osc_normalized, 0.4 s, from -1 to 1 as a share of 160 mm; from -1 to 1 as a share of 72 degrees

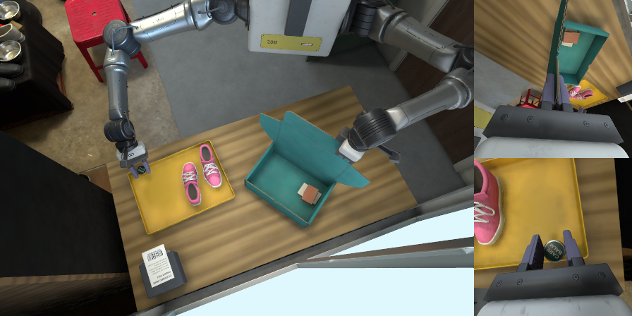R 551 -499 67, 57 33 -75, 50 -86 0, 36. L 508 161 310, -5 -8 -100, 86 -51 0, 2. Base. Camera 849 -101 1111, -34 -5 -94, -10 99 -2

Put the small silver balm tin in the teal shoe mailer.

[0.015, 0.385, 0.306, -0.003, 0.000, 0.066, 0.35, 0.000, 0.000, 0.000, 0.000, 0.000, 0.000, 1.00, 0.000, 0.000, 0.000]
